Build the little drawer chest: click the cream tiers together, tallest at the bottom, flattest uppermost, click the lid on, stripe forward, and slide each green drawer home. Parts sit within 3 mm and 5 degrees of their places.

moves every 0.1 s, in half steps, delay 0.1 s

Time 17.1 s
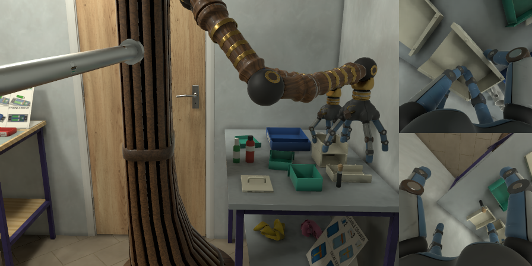C516 R640608583500600500496500600195t500390679i609500679m500609679r391500679e547544535 L655636696500600500400500503116t500568678i508500681m500432679r496500681e554547673

L495532503
L495532503
L495528503
L495514503
L495498503
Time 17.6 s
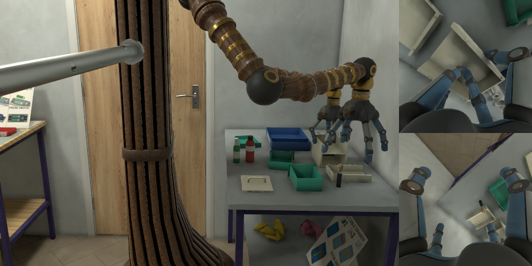C516 R639608583500600500496500600195t500390679i609500679m500609679r391500679e547544536 L655636696499600500400499503116t500568678i508500681m500432678r496500681e556546674

L495498503
L495498503
hold
hold
Lt500490499m500524496
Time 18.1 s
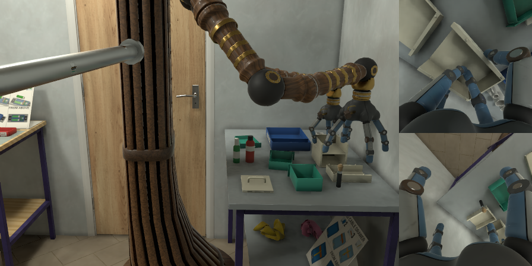C516 R640608583500600500496500600195t500390679i609500679m500609679r391500679e547544535 L655636696500600500400500503116t500568678i508500681m500432678r496500681e554547673

Lt500527498m500480499
Lt500531496
Lt500531495m500480499
Lt500505500m500488499r551500454
Lt500490503m500498500
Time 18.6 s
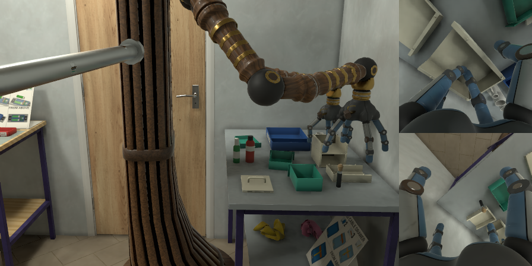C516 R640608583500600500496500600195t500390679i609500679m500609679r391500679e547544535 L655636696499600500400499503163t500598675i508500681m500415678r496500681e554547673

Lt500486504m500502501
Lt500490502
Lt500495501
hold
Lm500501500
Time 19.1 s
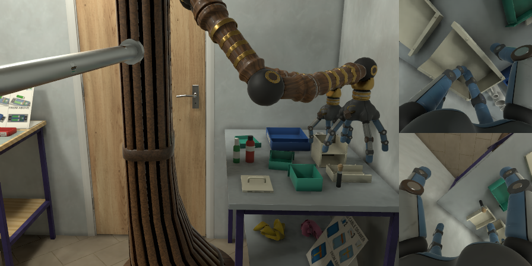C516 R640608583500600500496500600195t500390679i609500679m500609679r391500679e547544535 L655636696499600500400499503152t500586678i508500681m500414679r496500681e554547673

hold
Rt500503499i498500499m500498499r502500499
Ri481500505m500495500r519500505
Rt500504500i479500506m500494501r521500506
Rt500507501i479500504m500492501r521500504
Rt500508501i479500503m500492501r521500503
Rt500507501i479500502m500493501r521500502
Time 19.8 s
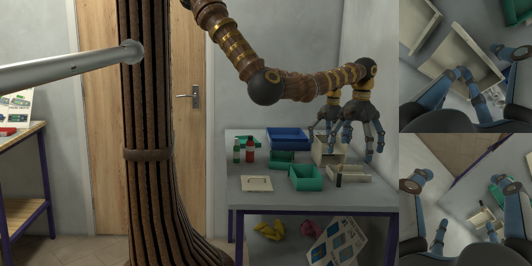C516 R640608583500600500496500600187t500396679i590500684m500603680r410500684e547544535 L655636696499600500400499503150t500585678i508500681m500415679r496500681e554547673

Rt500507500i479500500m500493500r521500500
Rt500508500i480500500m500493500r520500500
Rt500509499i482500499m500494499r518500499
Rt500509499i485500499m500494499r515500499
Ri485500499m500494499r515500499
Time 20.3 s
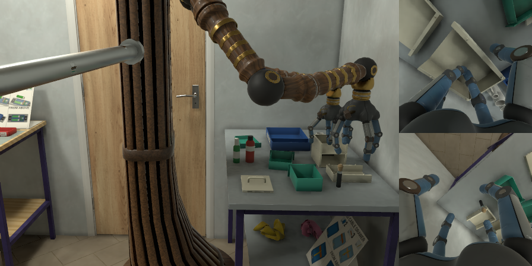C516 R640608583500600500496500600159t500411679i556500685m500590680r444500685e547544535 L655636696499600500400500503150t500585678i508500681m500415679r496500681e554547673

Ri486500499r514500499
Ri487500499r513500499
Ri486500498r514500498
Ri486500497r514500497
R495496503i486500497r514500497
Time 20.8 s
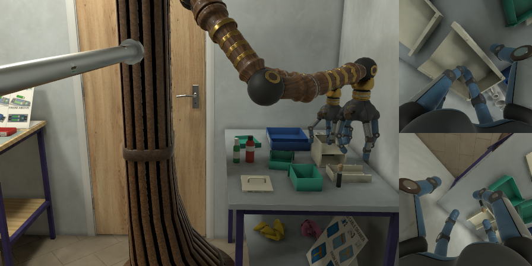C516 R640608583500600500496500600150t500415678i536500683m500585679r464500683e547544535 L655636696499600500400499503150t500585678i508500681m500415679r496500681e554547673

Ri486500496r514500496
hold
hold
hold
R503506519i499500500r501500500 L498480501
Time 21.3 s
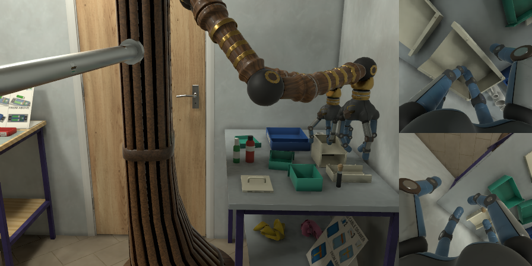C516 R640608583500600500496500600150t500415678i520500679m500585679r480500679e547544535 L655636696499600500400500503150t500585678i508500681m500415679r496500681e554547673

R511516538 L495460503
R517528562500502500500 L485452511
R523536582500504500500 L471454524e487502486
R527542599499506498500 L447458547500496500500e472514489
R530546609499506498500 L426462566500490500500e458528496
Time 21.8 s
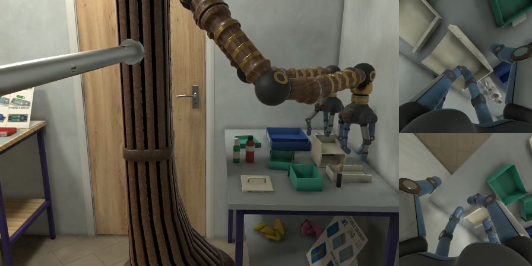C516 R645615598499600500498500600150t500415678i520500679m500585679r480500679e553546543 L651625699500600500400500503150t500585678i508500681m500415679r496500681e551548670

R529550613500506498500 L410466580500488502500e451536504
R529550613500506498500 L402468587500486502500e452536509
R532550611500506498500 L398472586500484502500e455534514
R530550609501506496500 L398476586499482504500e458530518
R527548598499506496500 L400478588501482504500e464528522
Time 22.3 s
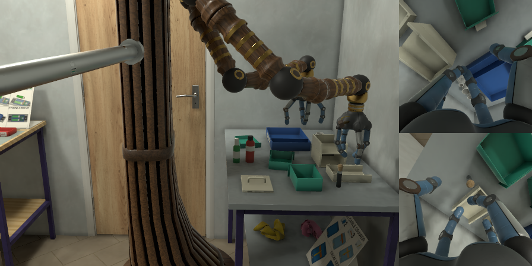C516 R654629628498600500504500600150t500415679i520500679m500585679r480500679e569546565 L626616721502600500401502490150t500585678i508500681m500415679r496500681e535558671

R523542582499504496500 L399478590501484504500e467526523
R517536562501502496500 L400476588500484502500e487506501
R512532544 L398476588500484502500e521474466
R505530522 L398476586499482504500e554448448
R501526504 L400478584501482504500e577436455
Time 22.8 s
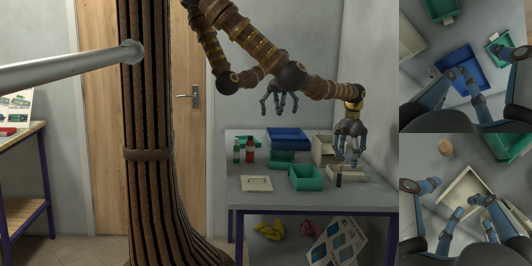C516 R659641646499600499506501600150t500415679i520500679m500585679r480500679e577543585 L599610745502600500403502475150t500585678i508500681m500415679r496500681e528561671

R499514498 L403478581501484504500e590430469
R498504500 L409480576501486504500e575452498
L422484565501490502500e561468513
L435488554501494502500e547480518
L455490538e541480517
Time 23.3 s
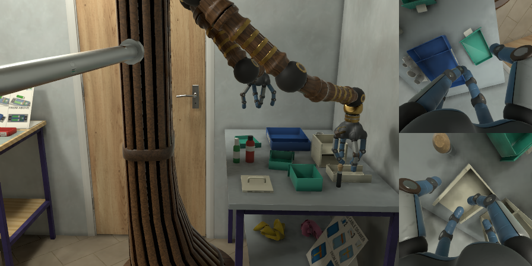C516 R659644646500600500506500600150t500415679i520500679m500585679r480500679e577543588 L578605764502600499407501464150t500585678i508500681m500415679r496500681e547548665

L469492525e537476509
L484496513e524482502
Le508492500
hold
hold
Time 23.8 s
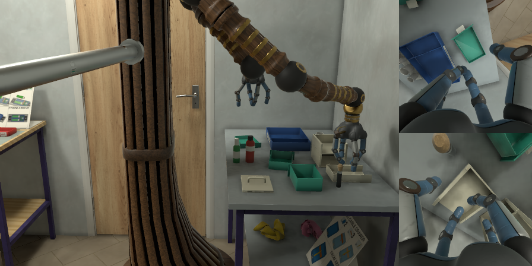C516 R659644646500600500506500600150t500415679i520500679m500585679r480500679e577543588 L571604770501600500407501463150t500585678i508500681m500415679r496500681e555543668

hold
hold
L498500500
R497498497 L499500498
hold
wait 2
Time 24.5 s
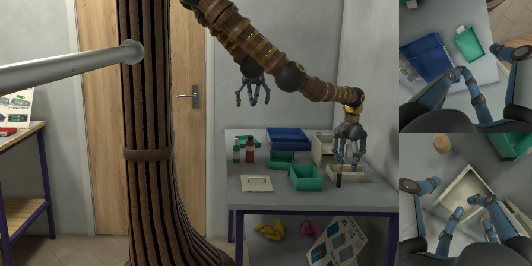C516 R659644645500600500506500600150t500415679i520500679m500585679r480500679e577543587 L571604770500600500407500463150t500585678i508500681m500415679r496500681e554543668

R498514500t500509500i495500500m500495500r505500500
R498532500
R498542501t500508500i495500500m500495500r505500500
R498544500t500506500i494500500m500495500r506500500
R498534500t500506500i495500500m500495500r505500500
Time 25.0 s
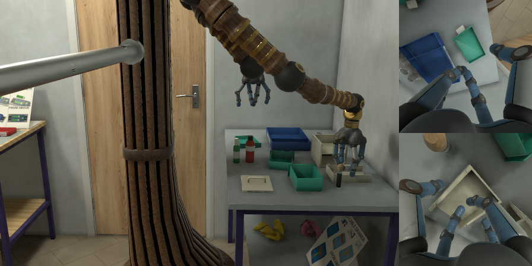C516 R659651646499600500506500600136t500425679i515500679m500580679r485500679e577544591 L571604770500600500407500463150t500585678i508500681m500415679r496500681e554543668

R498522500t500506500i494500499m500495500r506500499
R498510500t500505500i494500499m500495500r506500499
Rt500505500i495500500m500495500r505500500
Rt500505500m500495500
Rt500500501m500499500
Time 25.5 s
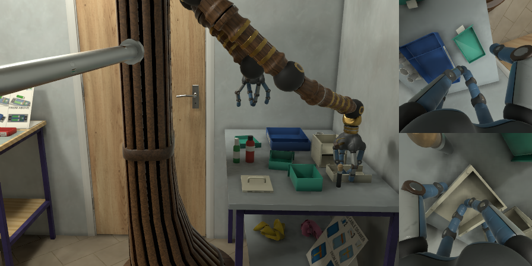C516 R659656646500600500506500600122t500432679i509500680m500574679r491500680e577544595 L571604770500600500407500463150t500585678i508500681m500415679r496500681e554543668

Rt500513498i481500487m500480498r519500487
Rt500527493i464500471m500459491r536500471
Rt500538488i454500456m500445483r546500456
hold
Rt500538488i452500458m500444482r548500458
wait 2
R496476499
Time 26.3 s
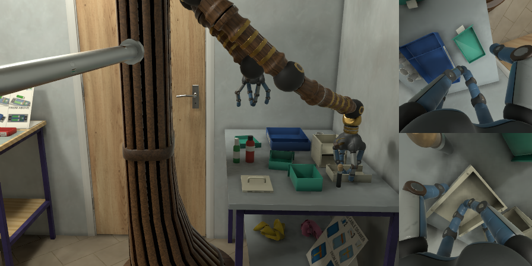C516 R659656646500600500506500600116t500436678i506500679m500572679r494500679e577544595 L571604770500600500407500463150t500585678i508500681m500415679r496500681e554543668

R496454499500502500500
R498430500500514500500
R498414500502526500500e507490465
R498406500502540500500
R498408501500552502500
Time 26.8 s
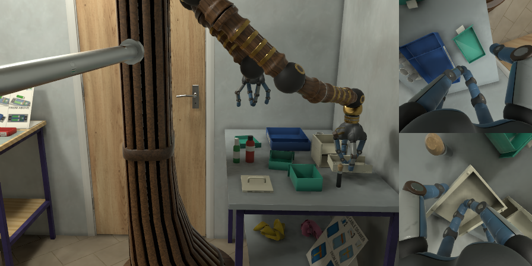C516 R659642646501600500516500599116t500436678i506500680m500572679r494500680e576544587 L571604770500600500407500463150t500585678i508500681m500415679r496500681e554543668

R495412511500558502500
R494416523500558502500
R494426542500558502500
R491438560500558502500e519486538
R487458575500558500500e522486551
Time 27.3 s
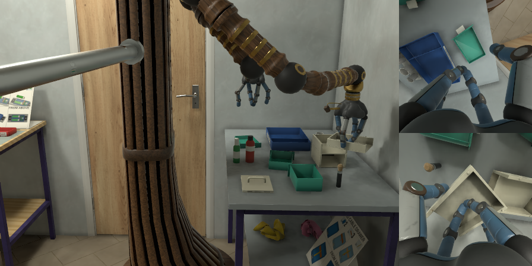C516 R659619650501600501564499577116t500436678i506500680m500572679r494500680e576544585 L571604770500600500407500463150t500585678i508500681m500415679r496500681e554543668

R489474584500556500500
R486492587500556500500
R486500589500556500500
R486506587500556500500
R487508583500552498500
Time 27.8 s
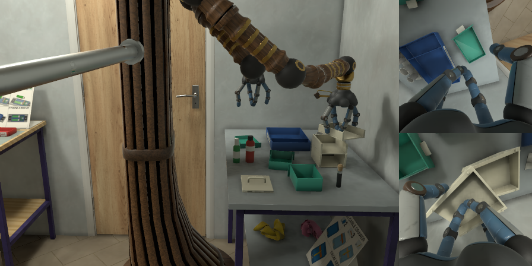C516 R656614673500600500595500532116t500436678i506500680m500572679r494500680e579542601 L571604770500600500407500463150t500585678i508500681m500415679r496500681e554543668

R486512579500542498500
R488516573500532498500
R490520557502518499500
R492524539
R495526519
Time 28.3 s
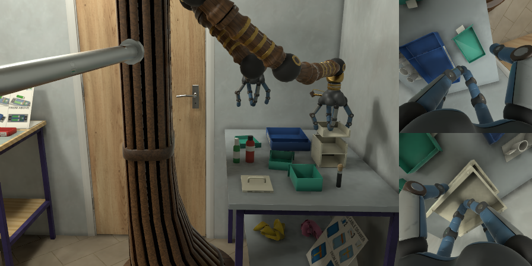C516 R653618694500600500600500496116t500436678i506500680m500572679r494500680e580539620 L571604770500600500407500463150t500585678i508500681m500415679r496500681e554543668

R497524503500500498500
R497514497
hold
hold
hold
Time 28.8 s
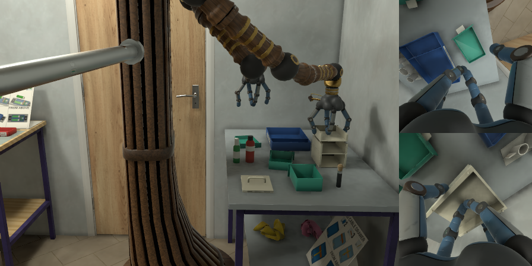C516 R653624697500600500600500496116t500436678i506500680m500572679r494500680e579539623 L571604770500600500407500463150t500585678i508500681m500415679r496500681e554543668

R499498498
hold
R499498498
R501500496
R501502494
R501504496
R499504498
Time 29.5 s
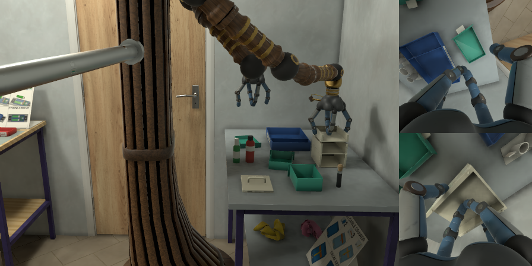C516 R654624696500600500600500496116t500436678i506500680m500572679r494500680e579539623 L571604770500600500407500463150t500585678i508500681m500415679r496500681e554543668

R496504499
R496504499
R497506497
R499508498
R499514498e506490510
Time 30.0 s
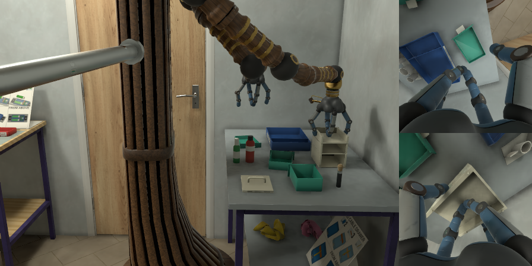C516 R654626696500600500600500496116t500436678i506500680m500572679r494500680e579539624 L571604770500600500407500463150t500585678i508500681m500415679r496500681e554543668

R497522497e505490512
R497530497
R497534497
hold
R497522497
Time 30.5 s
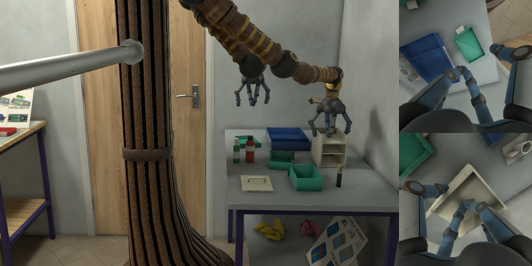C516 R654627696500600500600500497116t500435678i506500680m500571678r494500680e580537625 L570604770501600500407501463150t500585678i508500681m500415679r496500681e554543668

R497506497
R497498497
R497498497
hold
hold
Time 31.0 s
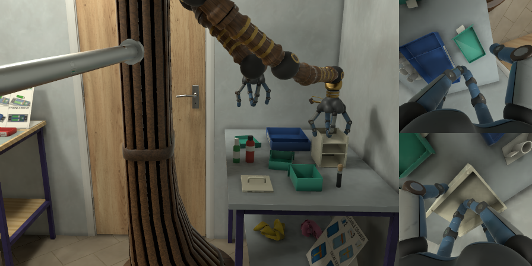C516 R654627696500600500600500496116t500435678i506500680m500571678r494500680e580538624 L571604770500600500407500463150t500585678i508500681m500415679r496500681e554543668

hold
Rt500484500i452500456m500508500r548500456
Rt500474499m500512500
Rt500468497m499517499
Rt500487499m499512500
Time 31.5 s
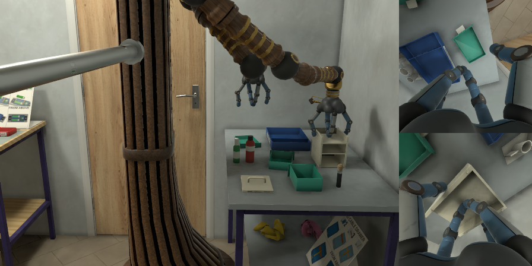C516 R654627696500600500600500496122t500430678i506500680m500572678r494500680e580538624 L571604770500600500407500463150t500585678i508500681m500415679r496500681e554543668

Rt500507501m500499500
Rt500515503m501493501
Rt500512502m501492501
hold
hold
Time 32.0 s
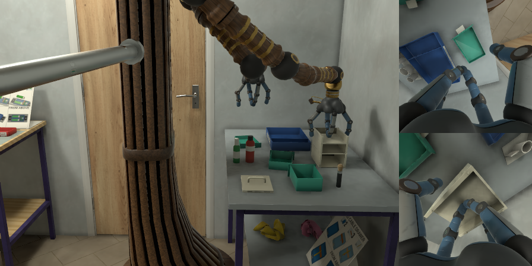C516 R654627696500600500600500496142t500419679i506500680m500581679r494500680e579538624 L571604770500600500407500463150t500585678i508500681m500415679r496500681e554543668

Rm500499500
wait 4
R497498497
hold
hold
hold
R499478498t500505500i487500486m500495500r513500486 L477498500
R495460495t500511500i525500499m500489500r475500499 L456498503500498500500
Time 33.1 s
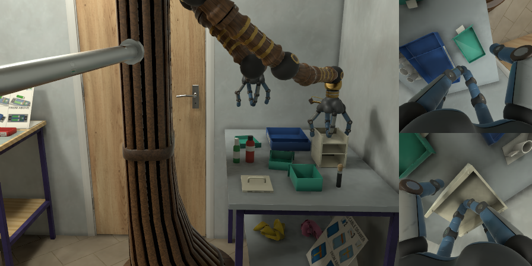C516 R654627696500600500600500496135t500423679i506500680m500578679r494500680e579538624 L570604770501600500407500463150t500585678i508500681m500415679r496500681e554543668

R484454488500498500500t500512500i525500500m500488500r475500500 L428498507500494500500
R468460480500494500500t500512500i524500503m500500499r476500503 L405498509500490500500
R448466462500486500500t500512500i511500502m500503500r489500502 L386498513500484500500
R429476447500476500500t500512500e469548426 L377498513500478500500e524494520
R420486441500462502500t500513500e464546423 L373498512500474500500e546482532
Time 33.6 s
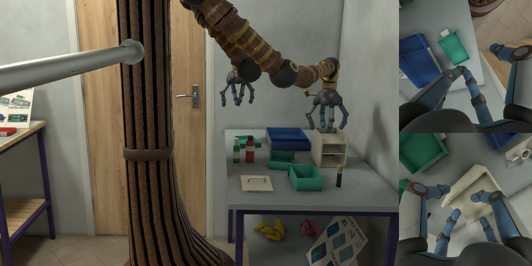C516 R646616690502600500600498504111t500441679i531500679m500572679r469500679e576544613 L547604773501600500411501454150t500585678i508500681m500415679r496500681e551547670

R419490438499450504500t500513500e460542428 L375498512500472502500e534498544
R420494441497444503500t500513500e457538432 L375498514500472502500
R420496443498444501500t500513500i499500500r501500500e458532436 L375498514500472502500
R419496445497444503500t500513500 L372498515500472502500
R420496443497444503500t500503498i494500497m500493499r506500497 L373498513500472502500
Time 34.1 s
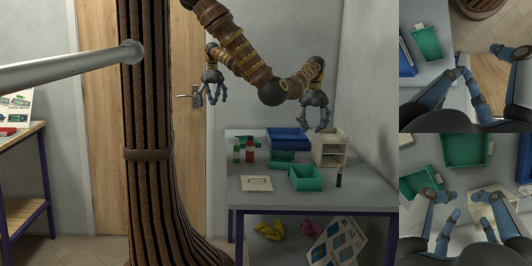C516 R624614674502600501587498550091t500462679i531500679m500573679r469500679e563557592 L513603777501600500426501432150t500585678i508500681m500415679r496500681e558550683

R422498441497444503500t500512494i479500490m500474496r521500490 L375500514500472502500
R422498441497444503500t500504500i501500500m500496500r499500500e455516439 L375500514500472502500
R421498443497444503500t500501502m500498501e458510436 L375498514500472500500
R423500444497446503500t500498503m500500501e463502435 L379498513500472500500
R436500453497456503500i505500502m500489500r495500502e487488435 L401498510501478502500
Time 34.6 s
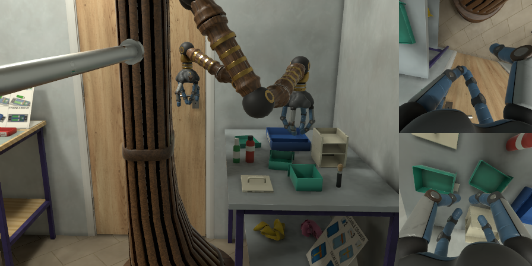C516 R604613659502600501550498587074t500470678i527500678m500563679r473500678e548564574 L478603781501600500447500415150t500585678i508500681m500415679r496500681e548563708

R452500463497466503500m500488500e512472437 L424498506501484502500e477516560
R461502467497472503500m500488500e511474447 L439500505500486500500e498502572
R462502470499472504500m500488500 L441500506500486500500e499496578
R458500471499472504500m500488500 L436500509501486502500e493498577
R458500471500470502500m500488500 L432498508501484502500e487498577
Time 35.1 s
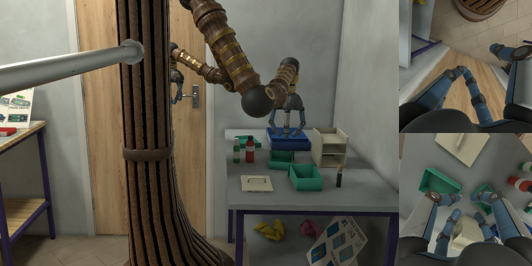C516 R591613649501600501521499598056t500470679i530500679m500545679r470500679e546559558 L459603783501600500461500408150t500585678i508500681m500415679r496500681e540568728

R458500471500470502500m500488500 L431498505500484502500e479496575
R456500468500472502500t500505498i493500497m500493497r507500497 L433500506500486500500e474496570
R457504466500470502500t500516492i477500488m500480490r523500488 L432500508502486500500e469496566
R459506467500470502500t500499501i501500501m500497501r499500501 L432498508501484502500e466496564
R457504466498470501500t500494503m500502504 L430498507501484502500e460498560
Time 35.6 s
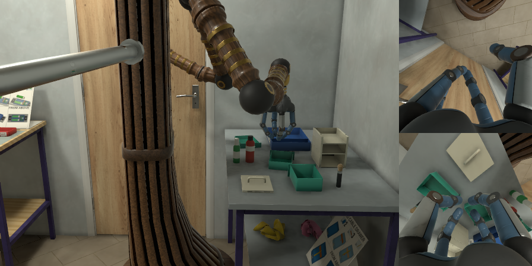C516 R580614641501600501492499600026t500480674i517500673m500526674r483500673e543554545 L440603785501600500475500403150t500585678i508500681m500415679r496500681e531569749

R454506468500468500500m500505505 L428498507501484502500e453498554
R455510466500468500500 L426500508501484502500e448498551
R455512466500468502500 L424500508501484502500e445496546
R455514466500466502500i501500500r499500500 L424500508501484502500e440496541
R455524466500464502500 L423498510501486502500e437498536
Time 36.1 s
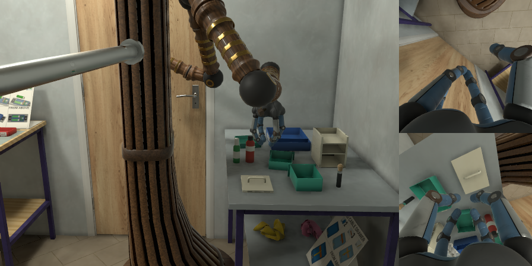C516 R568616632501600500463500593040t500470679i529500679m500530679r471500679e542545533 L420603787501600500490500401150t500585678i508500681m500415679r496500681e516569764

R455532466500464502500e485476467 L421498509501488502500e436496531
R462546472500466500500e484484475 L423500510501490502500e444486544
R474566481500470500500e499490489 L428500509501494502500e456468567
R486578490500478502500e505500503 L440500510501496502500e469458575
R495576497500488500500e501508511 L456500510e480460563
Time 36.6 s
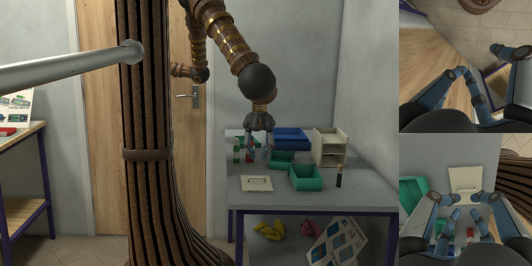C516 R558630625500600500436500577040t500470679i530500679m500530679r470500679e540539525 L400603789501600500499500400150t500585678i508500681m500415679r496500681e498565777

R499562498500496500500e497512512 L474500506501500502500e490472541
R500544498e496512509 Le500488516
R498524500 L498498500
R497510497
hold
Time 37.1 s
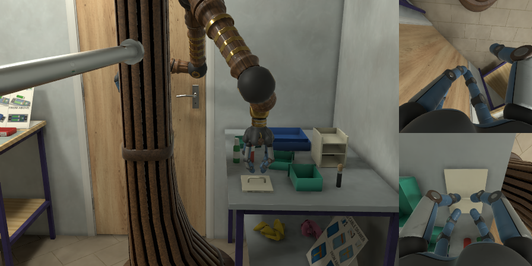C516 R558643625500600500433500574040t500470679i530500679m500530679r470500679e540542528 L395603790500600500499500400150t500585678i508500681m500415679r496500681e495559787

hold
hold
L498500500
hold
R500500500
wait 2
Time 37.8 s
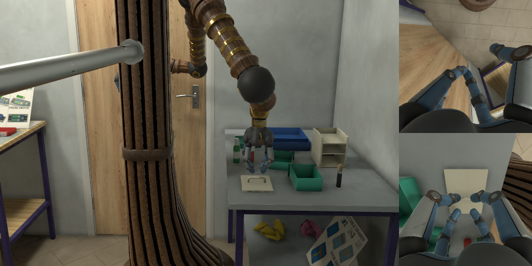C516 R558643625500600500433500574040t500470679i530500679m500530679r470500679e540542528 L395603790500600500499500400150t500585678i508500681m500415679r496500681e495559787

hold
R498516501t500506500i495500500m500495500r505500500
R495534503
R496542501t500506500i495500500m500495500r505500500
R498542500t500506500i494500500m500495500r506500500
R498536500t500505500i494500500m500495500r506500500
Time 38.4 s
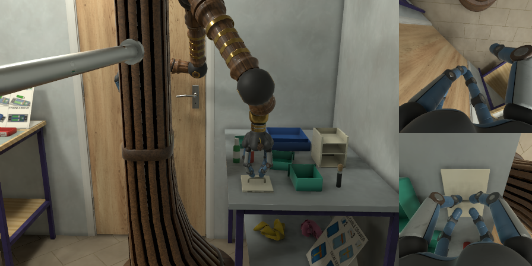C516 R558649626500600500433500574029t500476679i525500679m500525679r475500679e540544530 L395603790500600500499500400150t500585678i508500681m500415679r496500681e495559787

R499526498t500506500i494500500m500495500r506500500e492510506
R499512498t500501500i494500500m500494500r506500500e491506502
Ri494500500m500494500r506500500
Ri494500499m500494499r506500499
Ri493500499m500494499r507500499
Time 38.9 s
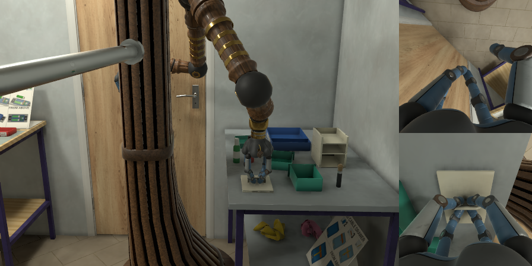C516 R558655626500600500433500574017t500481679i517500680m500518679r483500680e539546532 L395603790500600500499500400150t500585678i508500681m500415679r496500681e495559787

Ri494500499m500494499r506500499
Rt500501499i498500499m500499499r501500499
Rt500506497i493501495m500493496r507500496
Rt500512494i484501489m500485490r515500490
Rt500516491i476501484m500477485r524500484
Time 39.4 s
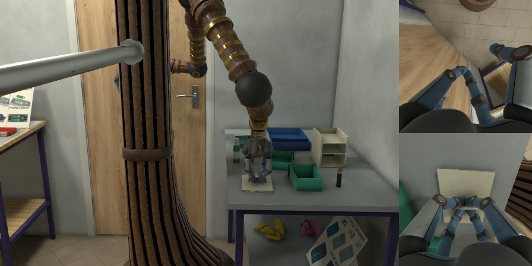C516 R558655626500600500433500574011t500482678i513499679m500513678r488500679e539546532 L395603790500600500499500400150t500585678i508500681m500415679r496500681e495559787

Rt500515491i476501484m501476484r524500483
Rt500513492
Ri478501485m500478485r522501485
hold
Ri479502486
R498496500
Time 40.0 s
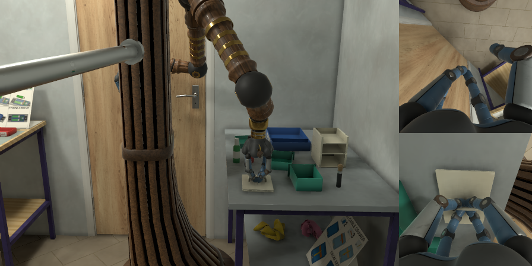C516 R558655626500600500433500574004t500487676i510499677m500510677r490499677e539546532 L395603790500600500499500400150t500585678i508500681m500415679r496500681e495559787

R498480500
R498458500
R499432498500510500500
R500412498500522500500e483490477
R511410507500536500500e472508489
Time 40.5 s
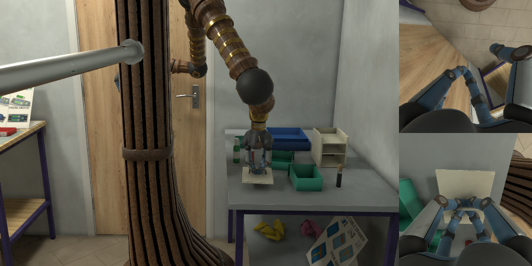C516 R558644626500600500437500578004t500487676i510499677m500510677r490499677e539543529 L395603790500600500499500400150t500585678i508500681m500415679r496500681e495559787

R523420516500548500500e469526509
R537436526500556500500e472542530
R548452533500560500500e478552548
R554462538500560500500e482558564
R558468541500560500500m499478485r522502485e485560575
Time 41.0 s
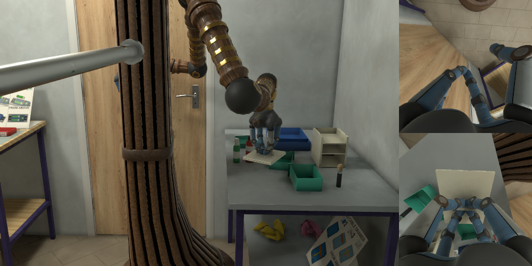C516 R567626632500600501481499598004t500487676i510499677m500510677r490499677e531551533 L395603790500600500499500400150t500585678i508500681m500415679r496500681e495559787

R558474541500560500500e489558584
R559478544498560500500e492554589
R561482544499560498500e495550596
R561484544499560498500
R560484542499558498500
